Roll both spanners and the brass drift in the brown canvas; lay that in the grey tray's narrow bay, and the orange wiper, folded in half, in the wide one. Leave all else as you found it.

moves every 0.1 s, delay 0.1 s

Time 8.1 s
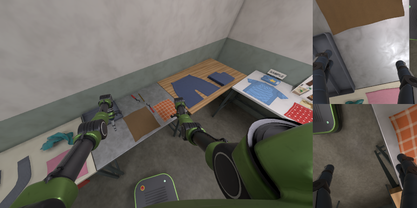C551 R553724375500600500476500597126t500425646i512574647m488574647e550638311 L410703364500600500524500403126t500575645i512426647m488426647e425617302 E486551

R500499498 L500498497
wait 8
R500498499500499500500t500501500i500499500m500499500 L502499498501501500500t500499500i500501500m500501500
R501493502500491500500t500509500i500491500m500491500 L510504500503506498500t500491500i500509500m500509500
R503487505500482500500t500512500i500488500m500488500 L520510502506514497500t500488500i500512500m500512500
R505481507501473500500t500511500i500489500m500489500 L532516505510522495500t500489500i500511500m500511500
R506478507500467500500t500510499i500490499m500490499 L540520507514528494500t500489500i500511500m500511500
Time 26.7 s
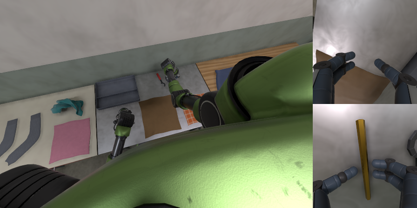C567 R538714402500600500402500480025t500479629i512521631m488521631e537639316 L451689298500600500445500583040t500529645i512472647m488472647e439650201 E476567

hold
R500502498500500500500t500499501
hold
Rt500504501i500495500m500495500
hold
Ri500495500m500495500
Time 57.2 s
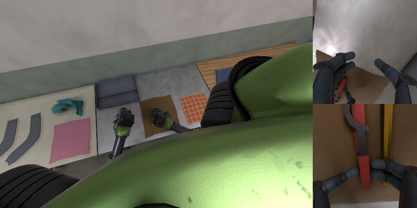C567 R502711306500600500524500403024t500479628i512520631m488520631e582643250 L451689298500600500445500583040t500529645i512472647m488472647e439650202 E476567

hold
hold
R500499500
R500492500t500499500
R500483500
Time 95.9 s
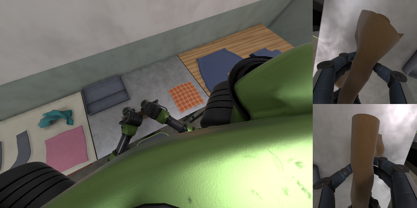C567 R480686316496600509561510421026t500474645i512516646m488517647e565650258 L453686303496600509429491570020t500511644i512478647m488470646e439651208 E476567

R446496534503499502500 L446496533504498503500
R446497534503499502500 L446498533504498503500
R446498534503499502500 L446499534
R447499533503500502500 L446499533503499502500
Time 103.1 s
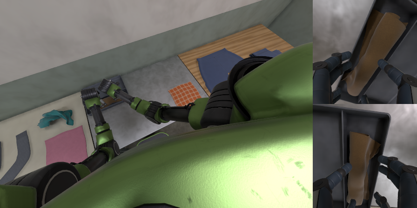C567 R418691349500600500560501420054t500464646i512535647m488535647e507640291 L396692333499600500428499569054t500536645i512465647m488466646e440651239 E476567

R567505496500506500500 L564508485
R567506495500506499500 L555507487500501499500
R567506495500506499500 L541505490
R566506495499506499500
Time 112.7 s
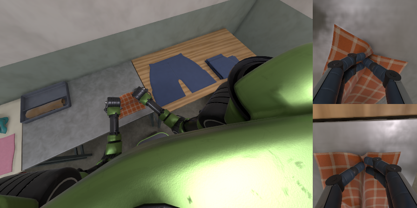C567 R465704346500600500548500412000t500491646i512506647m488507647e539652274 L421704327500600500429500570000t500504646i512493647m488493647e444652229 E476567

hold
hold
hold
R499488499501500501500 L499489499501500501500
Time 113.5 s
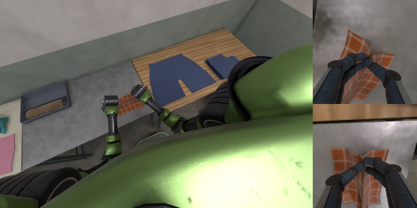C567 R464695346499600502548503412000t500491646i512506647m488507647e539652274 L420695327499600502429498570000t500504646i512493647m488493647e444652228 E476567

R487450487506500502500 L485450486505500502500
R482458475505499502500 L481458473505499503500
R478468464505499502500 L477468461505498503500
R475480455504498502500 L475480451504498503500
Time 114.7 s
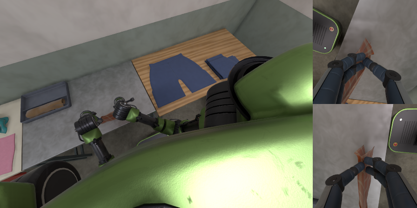C567 R444676315492598516551517416000t500491646i512506647m488507647e536652271 L400676294493599515426485566000t500504646i512493647m488493647e457649202 E476567

hold
hold
hold
B501502500
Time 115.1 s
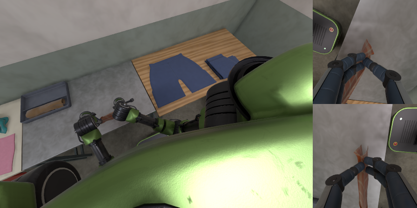C567 R443676314492598516551517416000t500491646i512506647m488507647e536652271 L400676293493599515426484566000t500504646i512493647m488493647e458649201 E476567

B502506500
B505514500
B508522500
L497501499 B511529500
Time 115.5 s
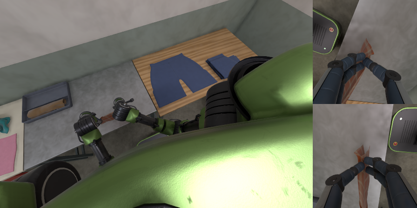C567 R443675314492598516551518416000t500491646i512506647m488507647e535652271 L399675293492598515426484566000t500504646i512493647m488493647e458649201 E476567

B513535500
B516542500
B518548500
B520553500
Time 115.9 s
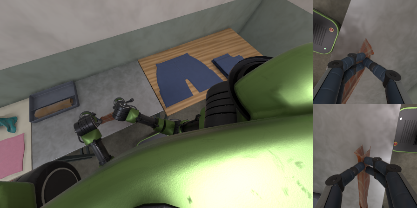C567 R443675315492598516551518416000t500491646i512506647m488507647e535652271 L400675293492599515426484566000t500504646i512493647m488493647e457649201 E476567

B522558501
B523562501
B524565500
B525568500
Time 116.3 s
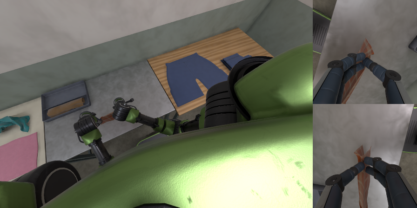C567 R443676314492598515551517416000t500491646i512506647m488507647e536652271 L400676293493599515426484566000t500504646i512493647m488493647e458649201 E476567

B526570500
B527570500
B527570500
B526569501
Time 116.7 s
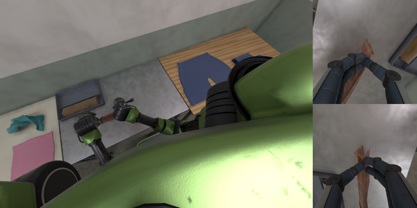C567 R444676315492598516551517416000t500491646i512506647m488507647e536652271 L400676293493599515426484566000t500504646i512493647m488493647e458649201 E476567

B525568501
B525566500
B524563500
B522558500
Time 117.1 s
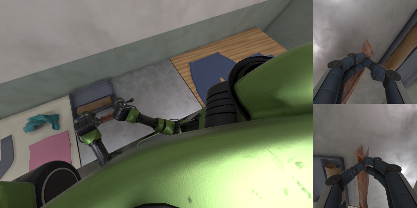C567 R444676315492598516551517416000t500491646i512506647m488507647e540652271 L400676293493599516426484566000t500504646i512493647m488493647e462649201 E476567

B520553500
B518548500
B516543500
B513536500
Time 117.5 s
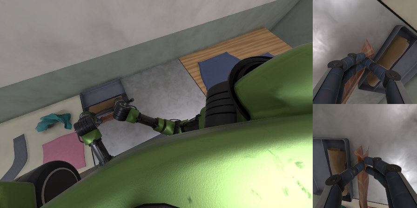C567 R444676314492598516551517416000t500491646i512506647m488507647e539652271 L400676293493599515426484566000t500504646i512493647m488493647e461649201 E476567

B511530500
B508522501
B506515500
B503507500
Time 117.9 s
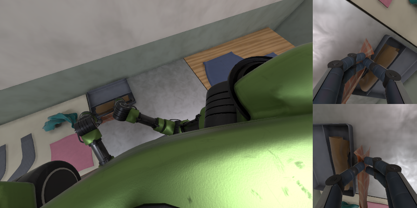C567 R444676315492598516551517416000t500491646i512506647m488507647e538652271 L401676293493599516426484566000t500504646i512493647m488493647e460649201 E476567

hold
hold
hold
hold
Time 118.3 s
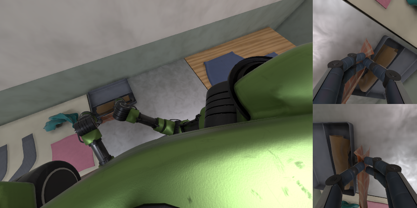C567 R444676314492598516551517416000t500491646i512506647m488507647e536652271 L400675293493599515426484566000t500504646i512493647m488493647e458649201 E476567

hold
R500500499 L500500499
hold
hold
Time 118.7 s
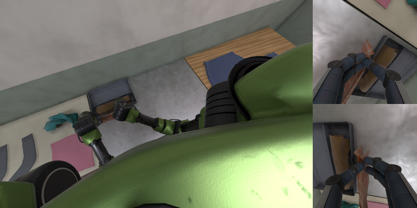C567 R444676314492598516551517416000t500491646i512506647m488507647e536652271 L400676293493599515426484566000t500504646i512493647m488493647e458649201 E476567

hold
hold
R501500500
hold
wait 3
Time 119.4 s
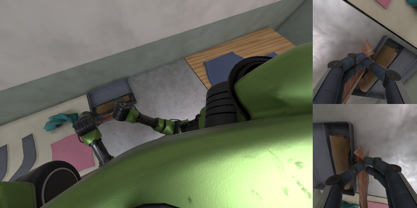C567 R443675314492598516551517416000t500491646i512506647m488507647e536652271 L400676293493599515426484566000t500504646i512493647m488493647e458649201 E476567

R499506508 L498505509
R496512517 L494512518
R492521530500501500500 L490520531500501500500
R489526539 L486526540
R485528546503501501500 L482527547503501501500
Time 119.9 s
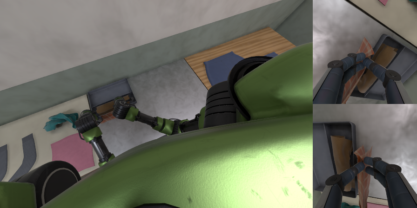C567 R442678319492598516551517416000t500491646i512506647m488507647e534652272 L398679298493599515426484566000t500504646i512493647m488493647e455650205 E476567

R482526549505501502500 L480526549505500503500
R480522550508500503500 L478522550508500504500
R479518551509500504500 L477518550509500504500
R478516551509500504500 L476515551509500504500
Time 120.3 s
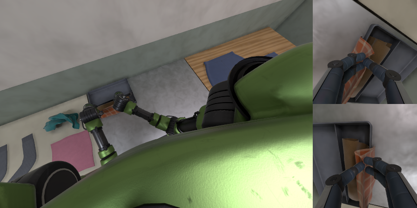C567 R435688336491597520550522416000t500491646i512506647m488507647e527650276 L392688315491597520427479565000t500504646i512493647m488493647e448652218 E476567

R478514551509500505500 L476513551509500505500
R479513549508500504500 L477512549508500505500
R481512545507500504500 L479511545507500504500
R483511541 L481511540505500503500
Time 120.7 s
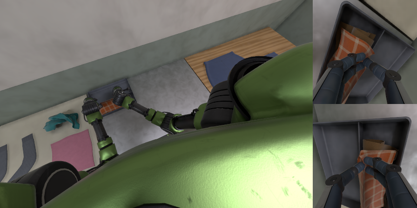C567 R428692352486595529549532419000t500491645i512506647m488507647e519647282 L384692332486595529429470563000t500504646i512493647m488493647e443652229 E476567

R484512538504500502500 L482511537504500502500
R485512537504500502500 L483511536504500502500
R485513536504500502500 L483512535
R486513533504500502500 L485513532503500502500
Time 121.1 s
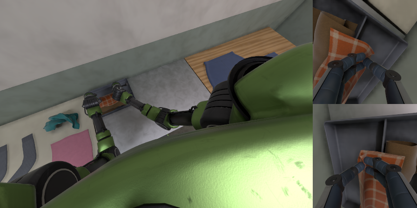C567 R422696365484593533548537420000t500491645i512506647m488507647e512644289 L378696344484593533429466562000t500504646i512493647m488493647e438651239 E476567

R488514529 L486514529503500502500
R491515525503500502500 L489515524504500502500
R492515521503500502500 L490514521
R495515516503500501500 L493514516503500501500
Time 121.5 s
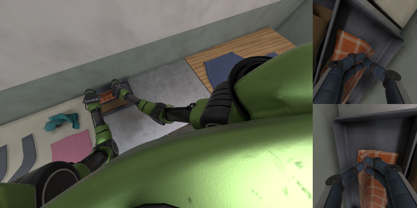C567 R417701374483592536547540421000t500491645i512506647m488507647e506639294 L373701353483591537430463561000t500504646i512493647m488493647e434649246 E476567

R497514512 L495513511
R499510507 L497509506
Ri500482491 L499505503
hold
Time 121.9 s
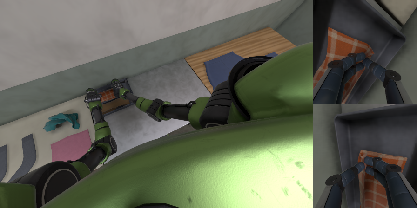C567 R415705378482591538547542422000t500491645i512506647m488507647e503636297 L372705357483591538430461560000t500504646i512493647m488493647e433648249 E476567

hold
hold
Rt500521489i500484492m500484492 Lt500479488i500515493m500516492
Rt500509494i500495496m500494496 Lt500493494i500505496m500506496
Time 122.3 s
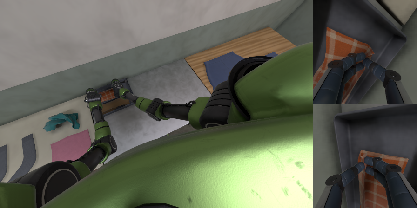C567 R415705379482591538547542422000t500491645i512506647m488507647e502636297 L371705358483591539430461560000t500504646i512493647m488493647e432648249 E476567

Rt500494499i500508499m500507499 Lt500510499i500493499m500493499
Rt500488500i500513500m500513500 Lt500516500i500487500m500487500
Rt500486501i500514501m500514501 Lt500518501i500486501m500486500
Rt500490501i500510501m500510501 Lt500512501i500490501m500490500
Rt500496500i500504500m500504500 Lt500504500i500496500m500496500
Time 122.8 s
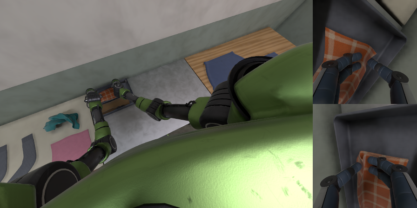C567 R415705379482591538547542422021t500480645i512518647m488519646e502636297 L371705358482591538430461560021t500519645i512481646m488482646e432648249 E476567

hold
R501497499t500501500 L501496500i500501500m500501500
R501491500 L501491500m500501500
R501486500 L501486500
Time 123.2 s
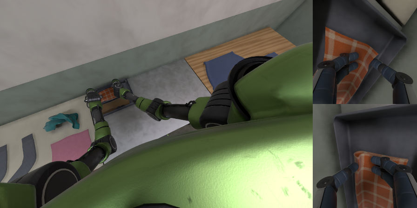C567 R415705379482591538547542422025t500479645i512520646m488520646e503636297 L371705358482591538430461560025t500521645i512480646m488480646e432648249 E476567

R501482500 L501482500
R502477499 L501477499
R503469497 L502469496
R508464492499501500500 L503464488499499500500
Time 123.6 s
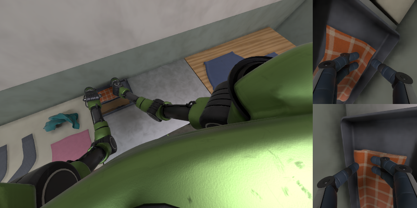C567 R415699379482591538547542422024t500479645i512520646m488521646e504638296 L371699358482591538430461560024t500521645i512480646m488480646e433648248 E476567

R518464482498502500500 L503464475499497499500
R530468473496504500500 L503468460498495497500
R542474464495506500500 L502474446497494496500
R549479460494508500500 L502479437496493495500
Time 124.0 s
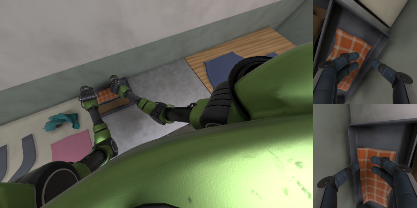C567 R422688373483592537545540420024t500479645i512520646m488521646e513644289 L372688349483591537427463558024t500521645i512480646m488480646e436650241 E476567

R553482457494508500500 L502482433496492495500
R554483456493508500500 L502483432496492495500
R555484456493508500500 L501483431495491495500
R555484456493509500500 L501484431495491495500
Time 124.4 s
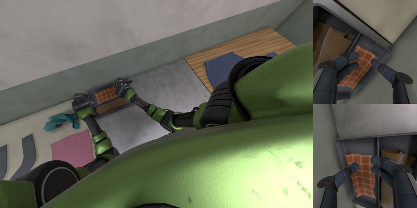C567 R438682359485594532537535414024t500479645i512520646m488521646e527650280 L372682328485594532421469553024t500521645i512480646m488480646e442652229 E476567

R554484456493509500500 L501484431495491495500
R550485459494508500500 L502485436496492495500
R544487465494507499500 L501487444496494496500
R533491474496506499500 L501490458497495497500
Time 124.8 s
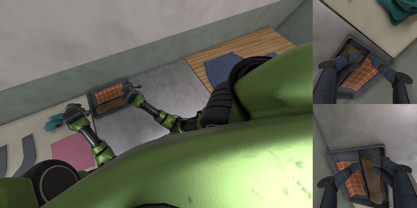C567 R455677345487596526529529409024t500479645i512520646m488521646e540652272 L372677306488596526415476546024t500521645i512480646m488480646e449652220 E476567

R520494485 L501494475
hold
hold
L500500499
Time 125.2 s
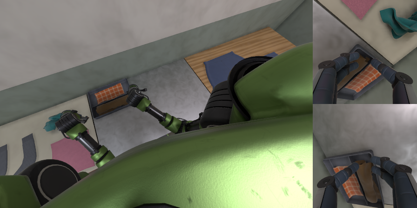C567 R461675341489596524525526407024t500479645i512520646m488521646e543653270 L372675298489596524413479544024t500521645i512480646m488480646e451652218 E476567

hold
hold
hold
R501500499
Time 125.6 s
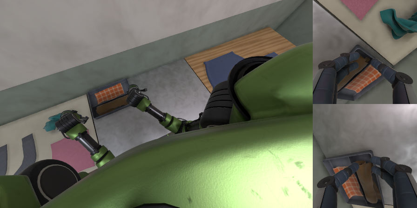C567 R461675340489597524525526407024t500479645i512520646m488521646e543653270 L372675298489597524413479544024t500521645i512480646m488480646e451652218 E476567

hold
hold
hold
hold
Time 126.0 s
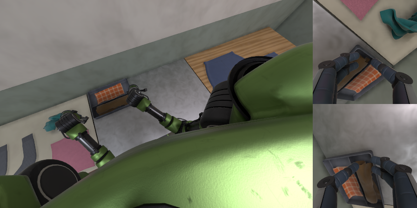C567 R461675340489597524525526407024t500479645i512520646m488521646e543653270 L372675298489597524413479544024t500521645i512480646m488480646e451652218 E476567

hold
hold
hold
hold
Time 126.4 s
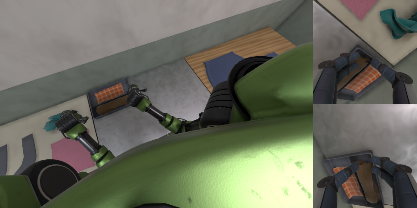C567 R461675340489597524525526407024t500479645i512520646m488521646e543653270 L372675298489597524413479544024t500521645i512480646m488480646e451652218 E476567

done
